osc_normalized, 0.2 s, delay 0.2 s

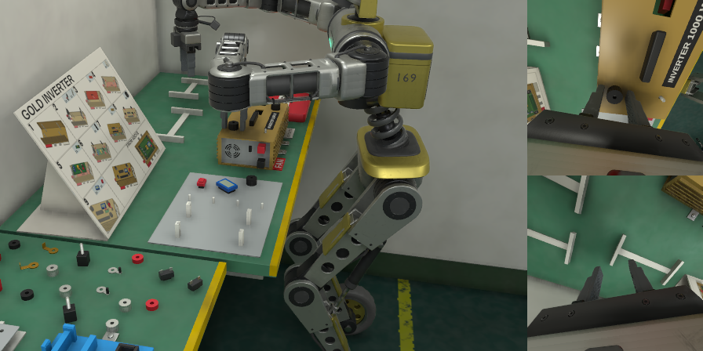R 511 -252 136, 0 0 -100, -49 87 0, 47. L 347 35 91, 0 0 -100, -98 21 0, 38. Base. Camera 226 1440 710, 2 -88 -48, -100 -4 3

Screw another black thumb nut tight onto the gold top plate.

[0.000, 0.000, 0.000, 0.000, 0.000, 0.000, 0.15, 0.000, 0.000, 0.000, 0.000, 0.000, 0.000, 0.99, 0.000, 0.000, 0.000]
